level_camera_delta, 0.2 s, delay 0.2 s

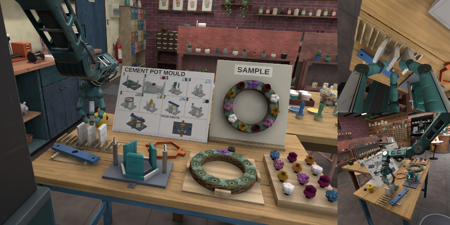R -298 403 901, -3 99 -15, 98 0 -21, 27, tips 0 -22 152, 19 11 152, -19 11 152. Base. Camera 520, 1 37 93, 100 -4 0

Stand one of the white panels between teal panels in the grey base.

R501503500501500500501t500500500i500500500m500500500
